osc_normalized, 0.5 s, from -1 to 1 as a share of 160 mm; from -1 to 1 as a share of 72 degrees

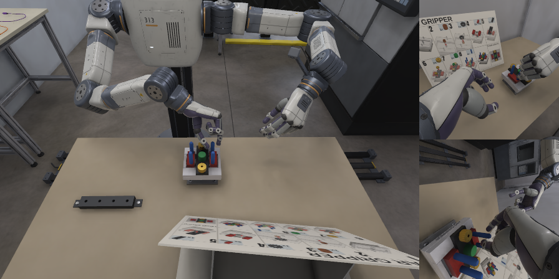R 558 175 123, 56 22 -80, -34 94 1, 11, tips 15 28 124, 16 65 126, 6 43 69, -10 41 61, -22 40 55. L 529 334 166, -15 -56 -82, -97 25 0, 32, tips 15 -23 124, 24 -71 125, 6 -71 125, -10 -40 66, -21 -39 59. Camera 980 152 607, -67 2 -74, 2 100 1

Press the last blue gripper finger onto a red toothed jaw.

[0.001, 0.000, 0.333, 0.000, 0.000, 0.000, 0.22, -0.001, -0.113, 0.000, 0.004, 0.111, 0.000, 0.001, -0.005, 0.031, 0.001, -0.001, 0.023, 0.001, 0.000, 0.014, 0.000, 0.000, 0.000, 0.000, 0.000, 0.000, 0.33, 0.000, 0.000, 0.000, 0.000, 0.000, 0.000, 0.000, 0.000, 0.000, 0.000, 0.000, 0.000, 0.000, 0.000, 0.000]
